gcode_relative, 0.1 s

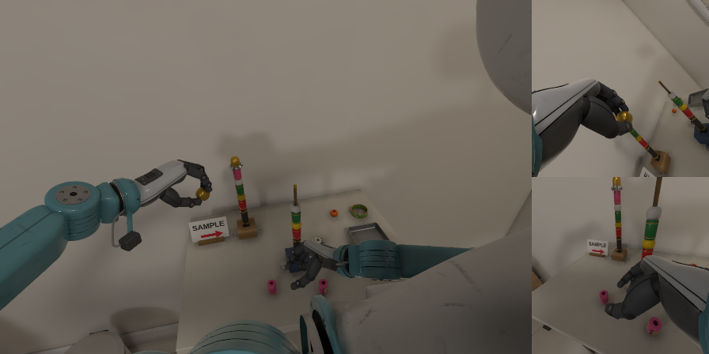R 424 161 86, -6 67 -74, 100 9 0, 24, tips 15 19 125, 15 74 126, 7 43 74. L 485 338 313, 43 -44 -79, -56 56 -62, 18, tips 14 -30 124, 24 -62 125, 6 -63 125. Base. Camera 23 213 635, 84 -3 -55, -9 -99 -9

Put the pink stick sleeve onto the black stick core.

T1 G91 G1 X4.1 Y5.3 Z-8.2 A-0.1 B0.3 C0.3 S24.3
T2 G91 G1 X0.0 Y0.0 Z0.0 A0.0 B0.0 C0.0 S2.6
